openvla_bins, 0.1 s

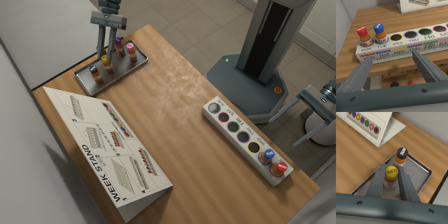R -254 -220 949, -19 94 29, -95 -25 18, 29. L 396 67 806, -72 66 20, -56 -73 40, 96. Base. Camera 835, -5 -45 -89

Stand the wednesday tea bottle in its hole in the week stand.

127 124 120 128 128 128 25 128 128 128 128 128 128 192 128 128 128
